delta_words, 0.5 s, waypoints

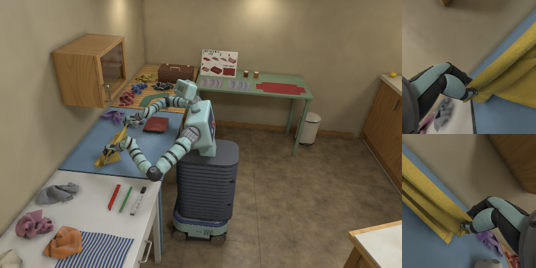R -515 1138 1863, -41 91 4, -91 -41 9, 1, tips 13 33 104, 18 47 106, 4 47 106. L -556 1138 1492, -41 91 5, 91 41 -10, 1, tips 13 -31 105, 18 -45 106, 4 -44 106. Base. Camera 1227, 3 54 84, 100 -5 0

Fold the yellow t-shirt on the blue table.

R right 35 down 36 near 3 tipaway 1 tipleft 6 close 1t505536477i498475486m500487493 L right 33 down 36 near 3 tipleft 6 close 1t506461477i497526485m500513492 B500500500
